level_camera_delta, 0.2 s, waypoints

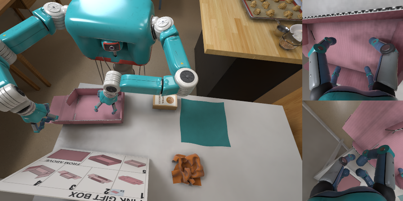R -431 638 222, 0 100 0, 100 0 0, 6, tips 0 0 123, 19 0 91, 0 20 91, -19 0 91. L -199 686 333, -33 94 0, 67 24 70, 100, tips 0 57 123, 57 0 123, 0 -57 123, -57 0 123. Base. Camera 1488, 4 88 47, 100 -5 0

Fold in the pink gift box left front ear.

R500500500500500500501t500500500i501500500m500500500r500500500 L499501499500500500501t500500500i500500500m500500500r500500500 B500500500
